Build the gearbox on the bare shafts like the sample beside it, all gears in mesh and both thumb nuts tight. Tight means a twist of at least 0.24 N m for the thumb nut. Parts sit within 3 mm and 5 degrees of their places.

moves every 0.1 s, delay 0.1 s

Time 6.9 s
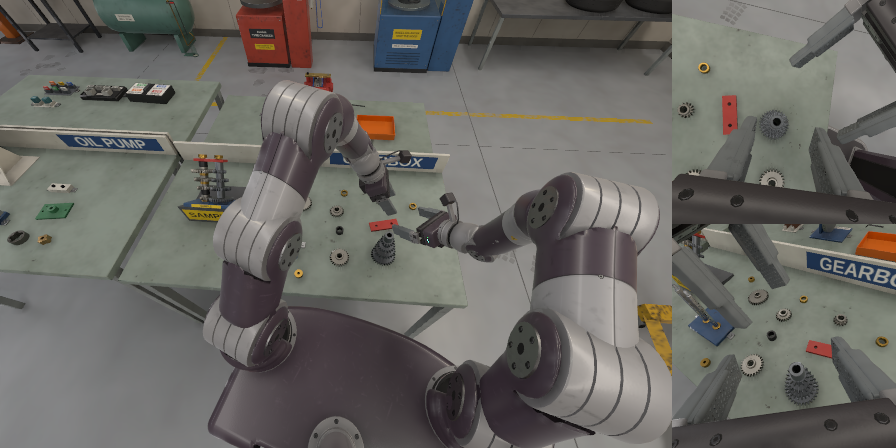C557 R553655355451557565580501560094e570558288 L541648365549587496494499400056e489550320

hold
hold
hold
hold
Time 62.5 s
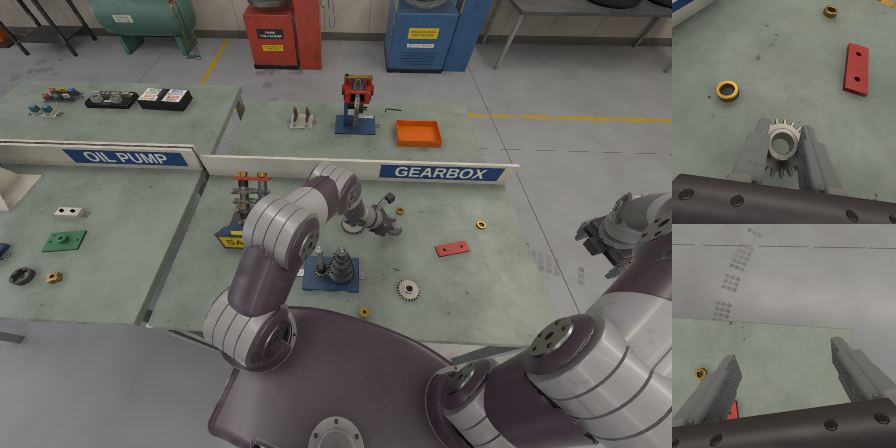C556 R662642320544589509520500402094e592552276 L554692377570567525534501406031e498593334

L459459480
L458459480
L458459479
Re500502501 L458459478e471459484
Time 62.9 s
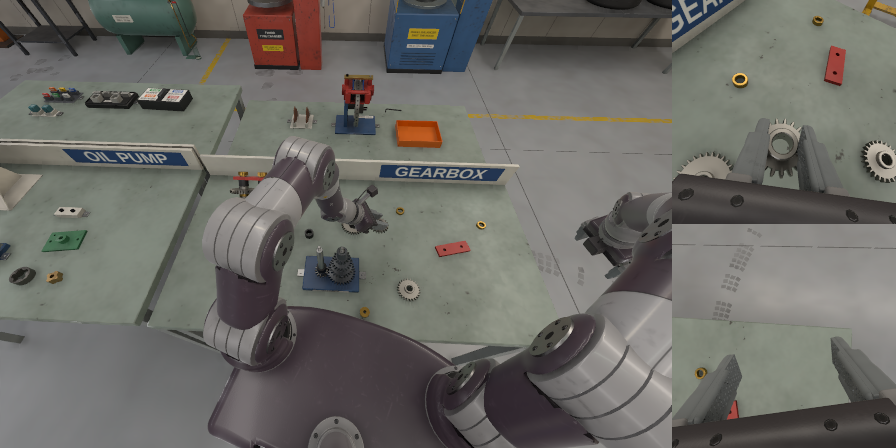C556 R662642320544589509520500402094e592552277 L537675369570567525534501406031e487574328

L459460477
L459461476
L458465472
L457471468
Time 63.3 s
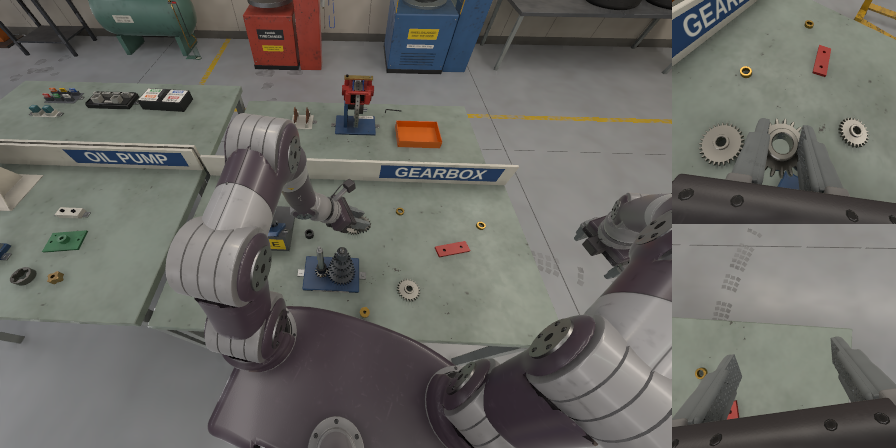C556 R662642321544589509520500402094e592553277 L521660360570567525534501406031e475557320

L454479466
L452486466499501500500
L454491469
L460496474
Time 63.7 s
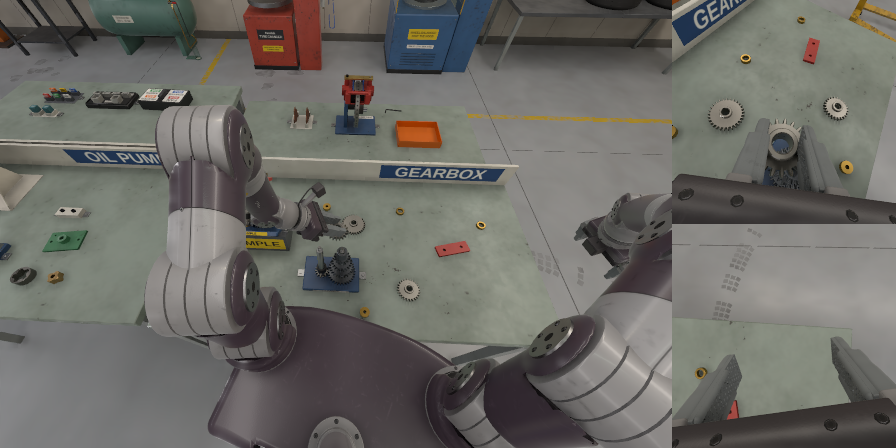C556 R662642321544589509520500402094e592553277 L502651347570567525534500406031e463548309

L474506483
L487513491
L496511496
hold
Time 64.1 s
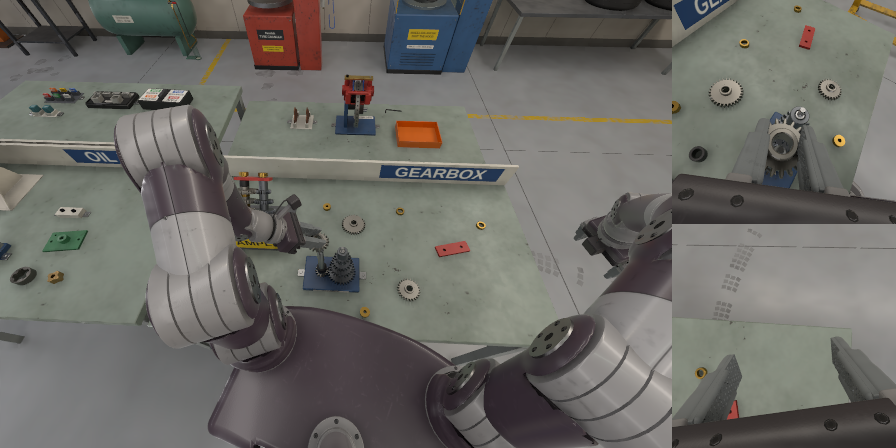C556 R662642321544589509520500402094e593553277 L491653339570567524533500406031e456548307

hold
hold
L499499498500500499500
L500500499500501499500
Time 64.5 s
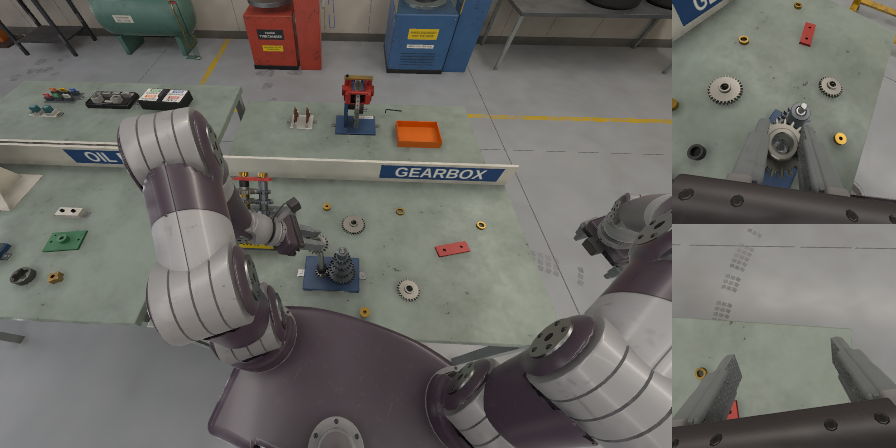C556 R662642321544589509520500402094e592553277 L491654339570568524533500406031e455549307

L502502499501502499500
L502503498
L502504498500502499500
L501504498
